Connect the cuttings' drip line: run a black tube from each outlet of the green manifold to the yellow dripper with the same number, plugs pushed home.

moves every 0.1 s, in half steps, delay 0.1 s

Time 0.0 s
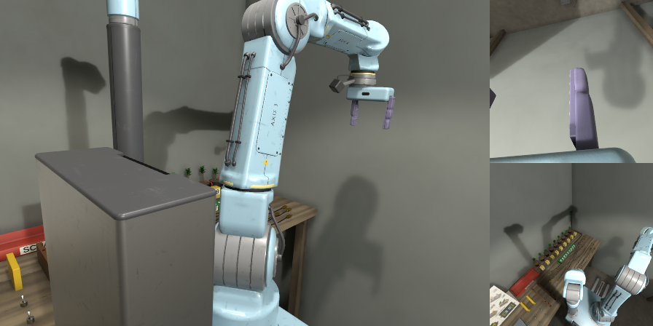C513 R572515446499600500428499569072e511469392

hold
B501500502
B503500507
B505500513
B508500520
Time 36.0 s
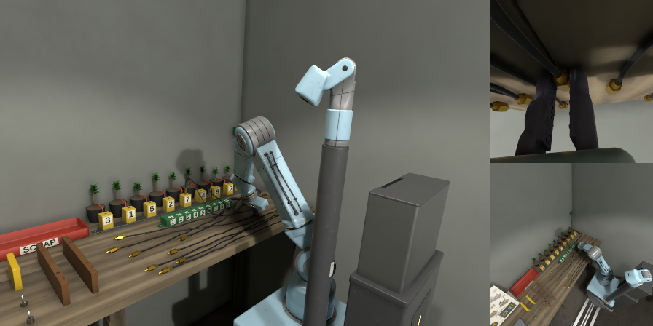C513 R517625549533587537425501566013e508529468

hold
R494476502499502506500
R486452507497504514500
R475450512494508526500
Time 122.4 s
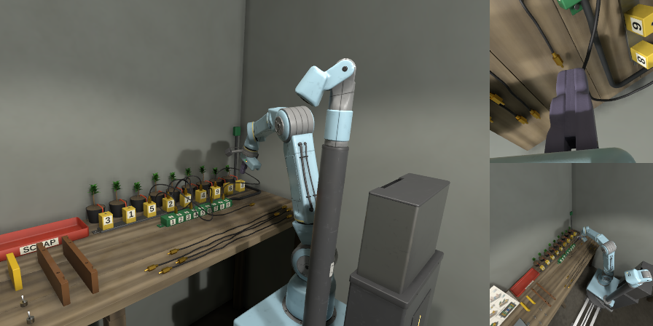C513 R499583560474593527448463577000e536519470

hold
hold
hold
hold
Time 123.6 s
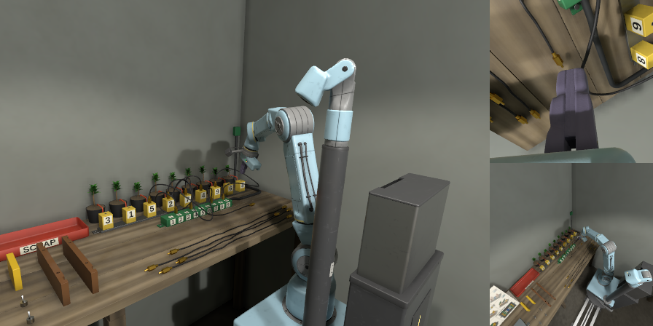C513 R499583560474593527448463577000e536519470

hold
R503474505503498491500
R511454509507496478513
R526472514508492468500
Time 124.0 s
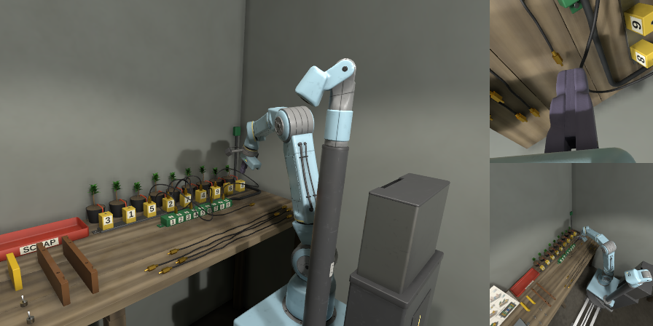C513 R500579561479593529446464576000e536519470

R541512518507490461524
R543554521508490458500
R537586519507490457500
R516602520506490455500
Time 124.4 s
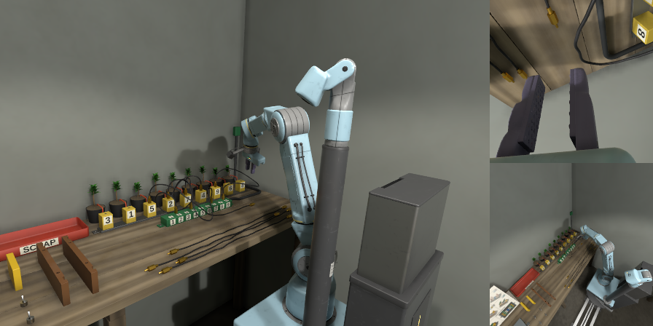C513 R508585565504594534432478570024e529521472

R503606522504490456500
R493606522502492464500
R493598519503494472500
R493578514502496484500
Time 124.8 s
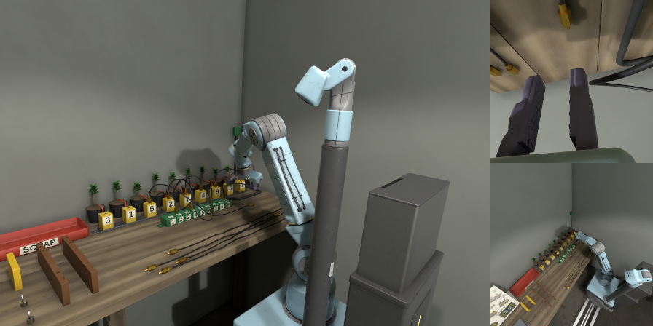C513 R509608569528588538423497564024e511530479

R492558510
R499528506
hold
R500500500
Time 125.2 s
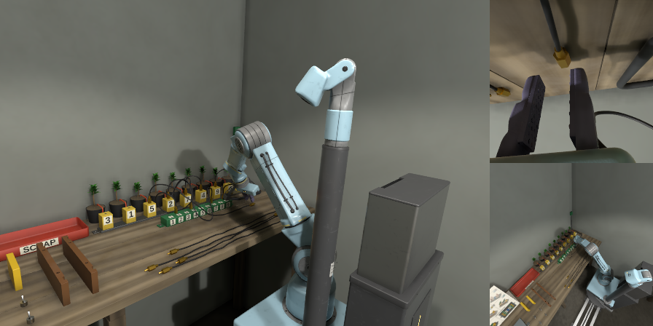C513 R508618571532587539423500563024e507534482

hold
hold
hold
hold
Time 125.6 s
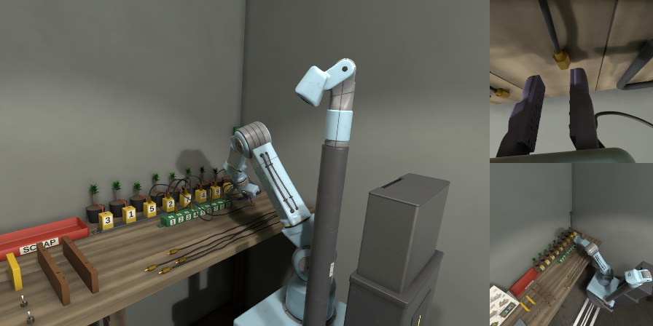C513 R508618571532587539423500563024e507534482

R507510507495504503500
R513522515490508510500
R516526516490508510500
R512522511493506507500
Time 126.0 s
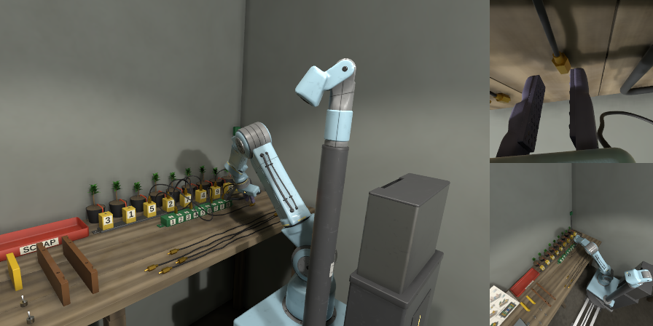C513 R509621574529590533425500566024e509535488

R509520506
R507518503498500501500
R503512501
hold
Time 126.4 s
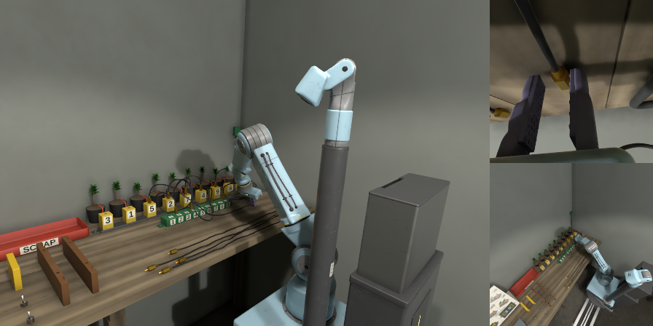C513 R511625575528591530426500568024e509536491

hold
R500500500500500500476
hold
hold
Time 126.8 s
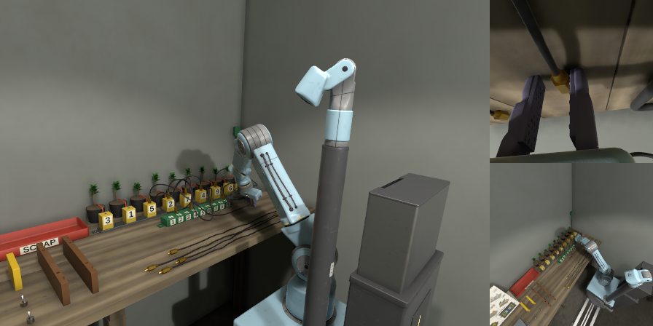C513 R511625575528591530426500568018e509536491

hold
hold
hold
hold
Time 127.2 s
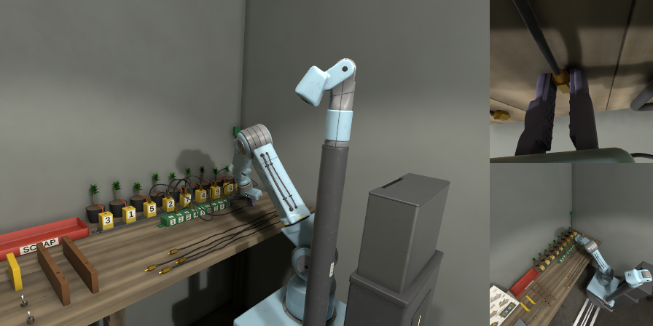C513 R511625575528591530426500568013e509536491

hold
R498470497499502503500
R495438489501504509500
R490410478502508521500
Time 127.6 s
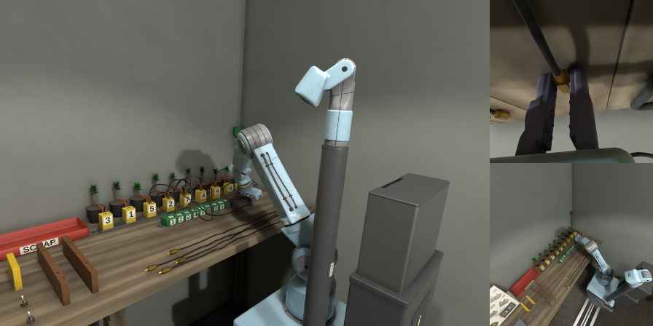C513 R511621574527592530427499568013e512533488

R483396468500512529500
R479388461501514533500
R476388461502516535500
R466398458500516539500
